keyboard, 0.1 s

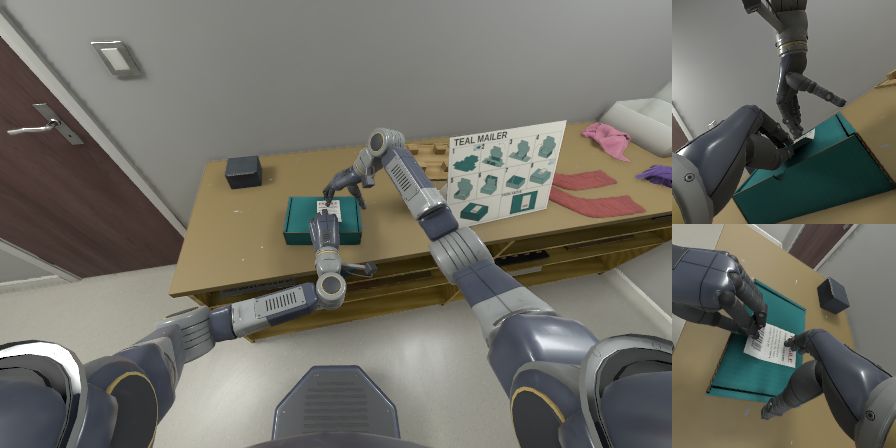R 30 517 500, 10 99 -3, -96 11 25, 96, tips 15 -12 123, 21 105 125, 4 106 126, -13 106 121, -28 105 102. L -21 522 433, -8 60 79, 6 80 -60, 0, tips 15 -40 124, 22 -51 126, 4 -52 125, -12 -49 122, -28 -49 109. Base. Head -1 51. Camera 1414, 0 78 63, 100 0 0

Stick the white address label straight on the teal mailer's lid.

R> f3 L> thumb 1 1 1 ring 0 0 -1
